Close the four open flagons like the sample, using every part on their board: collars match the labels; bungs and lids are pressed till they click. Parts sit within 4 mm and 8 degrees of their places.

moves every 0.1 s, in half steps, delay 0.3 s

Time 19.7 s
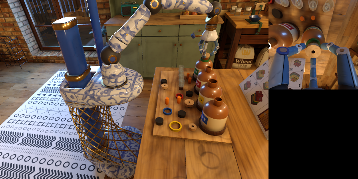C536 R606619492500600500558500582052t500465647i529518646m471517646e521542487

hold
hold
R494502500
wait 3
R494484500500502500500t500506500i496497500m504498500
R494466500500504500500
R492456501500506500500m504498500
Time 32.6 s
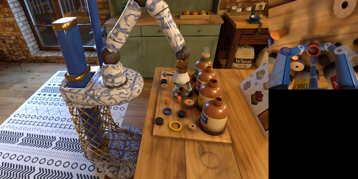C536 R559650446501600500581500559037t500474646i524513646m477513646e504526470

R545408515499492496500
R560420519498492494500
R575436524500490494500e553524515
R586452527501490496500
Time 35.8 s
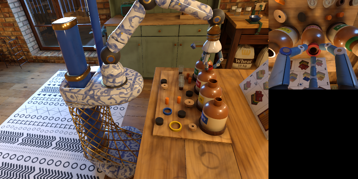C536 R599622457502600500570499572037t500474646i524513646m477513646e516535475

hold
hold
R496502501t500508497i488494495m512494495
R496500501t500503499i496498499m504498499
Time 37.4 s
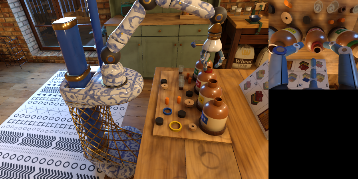C536 R594615451500600500564500577065t500459646i535520646m465520646e511531471

R426508414498488501500
R425512417498486501500e500504475
R427516416498486501500
R427520416499488503500
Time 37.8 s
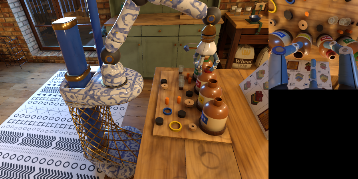C536 R577614432501600500556499583066t500459646i535521646m464521646e501525465

R427526416499488503500
R428530420500488500500
R431538423500488500500
R434546425498488501500
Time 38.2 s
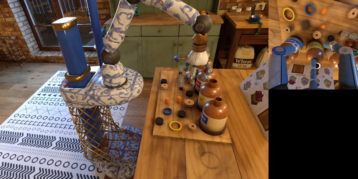C536 R564618416500600500548500588066t500459646i535521646m464521646e497524460

R442558430498488501500
R448566441498490501500
R458574453497492499500
R466580465497494499500
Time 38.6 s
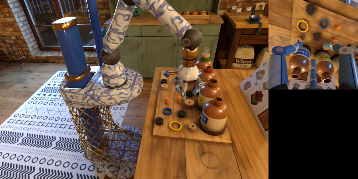C536 R550626400500600501540499592066t500459646i535521646m464521646e497525452

R478584478
R486582488
R494564495500500500500e548542474
R496540499
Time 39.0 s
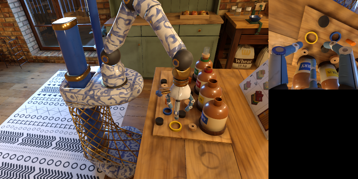C536 R542642391500600500535500594066t500459646i535521646m464521646e501530444

R498518501
R496506501
hold
hold
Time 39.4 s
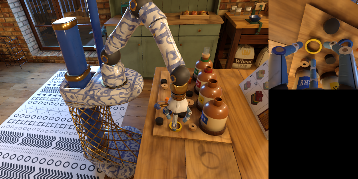C536 R542654390500600500534500594066t500459646i535521646m464521646e505534440

R496512499t500502500i498499500m502499500
R496520499t500504500i496497500m504498500
R498524501
R498518501t500504500i496497500m504497500
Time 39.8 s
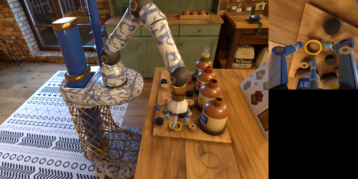C536 R541655390500600500534500594066t500459646i535521646m464521646e506534440

R496512501t500504500i496498500m504497500
Ri496498500m504497500
Rt500499500i500500501m500501500
Rt500504499i495497498m506497498
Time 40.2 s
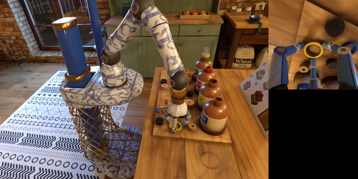C536 R541658389500600500534500594056t500464646i531518646m469518646e507536438

Rt500509498i488493496m513493496
Rt500514497i483490494m517490494
hold
hold
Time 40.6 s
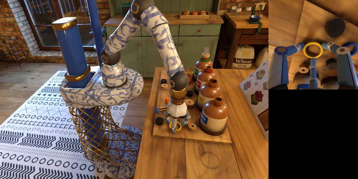C536 R541659389500600500534500594053t500465646i529517646m470517646e507536438

R498482501
R501460502t500512496
R506434506
R514416512499502498500
R528410523499508498500
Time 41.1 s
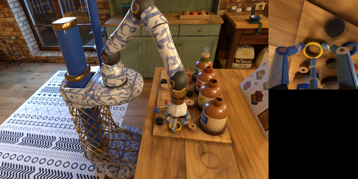C536 R541656390500600500534500594052t500465646i529517646m471517646e505534440

R542414533499512498500
R555424541499514498500
R563432547501514496500
R571440553500516494500e533510530
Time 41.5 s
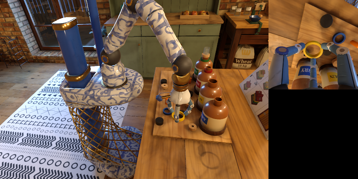C536 R546639393501600499538500593052t500465646i529517646m471517646e500528448

R575448556500516494500
R580454559501516496500
R579460557501516496500
R580464559500516494500
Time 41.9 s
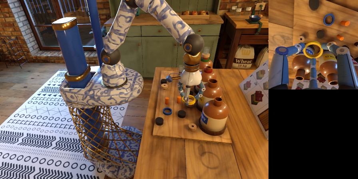C536 R561624403505600498548499588052t500465646i529517646m471517646e500526456

R578468559500516494500
R572478555501514496500
R563494545501512496500
R539510530501508496500
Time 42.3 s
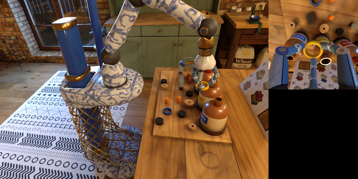C536 R579616415508600497558498581052t500465646i529517646m471517646e505528461

R512518513
R499514503499502498500
R496508499
hold
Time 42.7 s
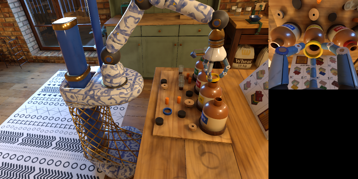C536 R590615423510599497564496577052t500465646i529517646m471517646e510531463

hold
Ri485490495m515490495
hold
hold
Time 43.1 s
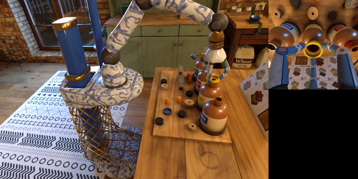C536 R590616423510599497564496576052t500465646i529517646m471517646e510531463

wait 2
R499502503498500501500
R499504504496500501500
hold
R496506501
R498506501
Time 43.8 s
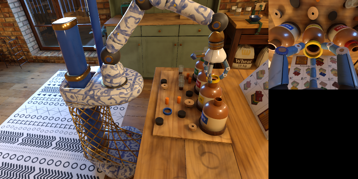C536 R591617423509599495564498576052t500465646i529516646m471517646e510531464

R498506501
R498504501
R498504501
R500506500501500502500
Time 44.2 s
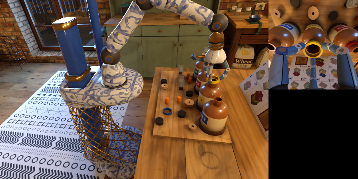C536 R591618423509599495564498576052t500465646i529516646m471517646e511531464

R500510500502500508500
R497518499504500513500
R497526499505500515500
R498530501503500510500
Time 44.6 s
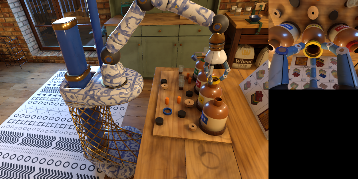C536 R591619423507600496564499577052t500465646i529516646m471517646e513533463

R496528501
R494518502
hold
hold
